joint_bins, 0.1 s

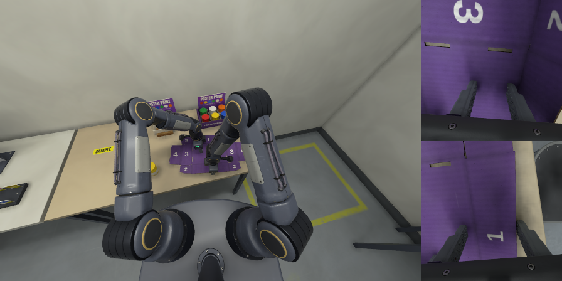R joints -33 62 -10 113 -61 14 -5, 390 -21 19, 14 1 -99, -99 -4 -14, 72. L joints -3 67 11 83 -38 38 -49, 523 48 16, 0 -13 -99, 100 3 0, 43. Torso joints 583. Base. Head -1 55. Camera 42 -1 786, 57 -1 -82, -2 -100 0

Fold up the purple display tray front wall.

131 124 132 128 130 133 123 165 128 128 128 128 128 128 128 102 128 128 128 128 128 128
